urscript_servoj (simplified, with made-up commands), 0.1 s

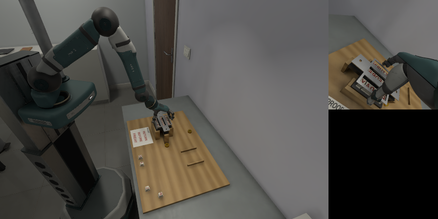R joints -28 49 119 -25 -2, 498 250 123, 2 -2 -100, 87 50 1, 96, tips 15 -13 123, 23 102 126, 6 106 125. Torso joints 790. Base. Camera 667 -475 773, -17 77 -61, 98 22 1
servoj([-0.4912, 0.8483, 2.0827, -0.4411, -0.0338])
rq_move(0)
set_thumb([0.015, -0.013, 0.123])
set_index([0.023, 0.102, 0.126])
set_middle([0.006, 0.106, 0.125])
set_torso([0.790])
set_base([0.000, 0.000, 0.0000])

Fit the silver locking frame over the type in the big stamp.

servoj([-0.4900, 0.8695, 2.0795, -0.4673, -0.0367])
set_index([0.024, 0.106, 0.124])
set_base([0.000, 0.000, 0.0004])
